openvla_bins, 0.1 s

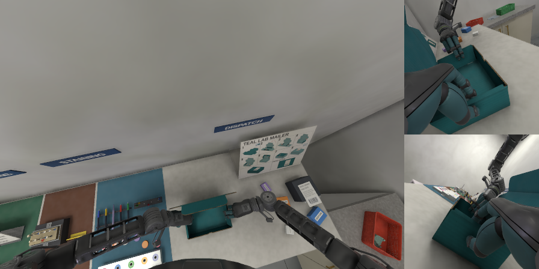R 144 425 750, -53 46 71, -82 -5 -57, 6, tips 15 44 119, 24 65 125, 6 64 126, -10 43 56. L -79 458 724, 10 59 80, -97 22 -4, 3, tips 15 -33 123, 23 -52 125, 6 -51 124, -10 -43 55. Base. Head 0 66. Camera 905, 0 -41 -91

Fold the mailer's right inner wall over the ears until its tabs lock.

128 128 129 131 140 122 0 128 128 128 128 128 128 128 128 128 128 128 128 128 128 128 128 128 128 0 128 128 128 128 128 128 128 128 128 128 128 128 128 128 128 128 128
